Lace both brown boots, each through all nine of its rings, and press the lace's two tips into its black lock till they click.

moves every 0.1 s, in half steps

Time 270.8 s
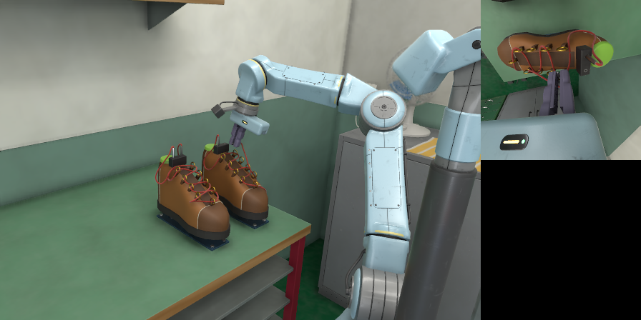C521 R499593517476597503424480562005e582561480

R472488546497514469500e391524525
R474498544495514468500e388530522
R478512523497510477500e422524513
R484524504498506487500e463516509
R493526496499502493500
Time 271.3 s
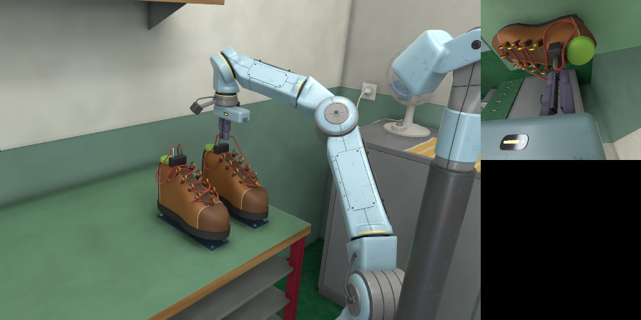C521 R492594525499600500429499570005e559567485

R496520493500500497500
hold
hold
hold
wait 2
R500502500500500500510
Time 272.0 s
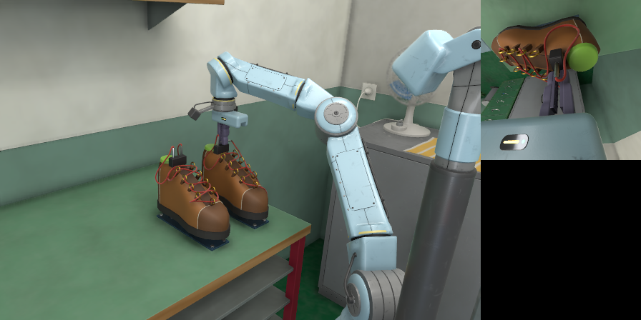C521 R492596524500600500429500570005e560567485

R499502499500500500507
R500500500
hold
R501500504
R504500510
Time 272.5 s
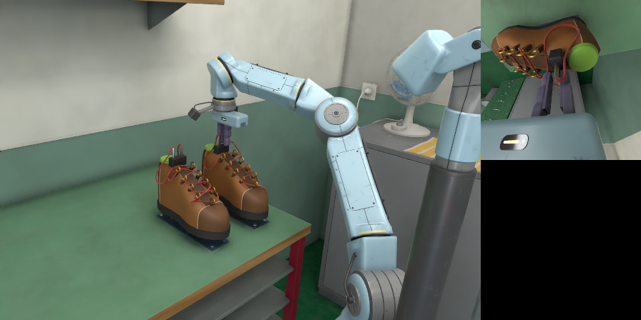C521 R492596524500600500429500570013e560567485

R510500518
R520500525
R523500522
R516500510
R506502500
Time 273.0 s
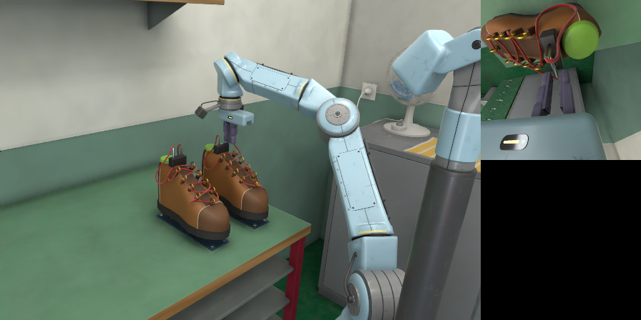C521 R496596529500600500429500570013e562568486

hold
hold
R499500499500500500487
hold
hold
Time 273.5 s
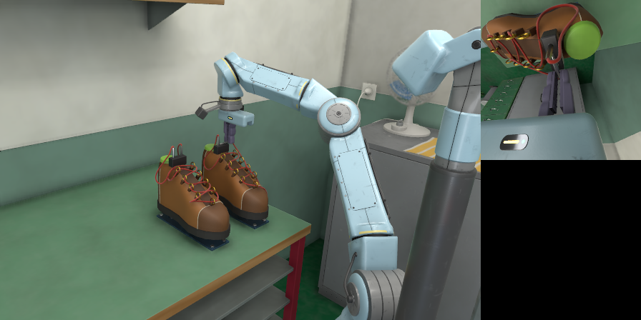C521 R496596528500600500429500570006e562568486

hold
hold
hold
hold
hold
R503486506504498496500
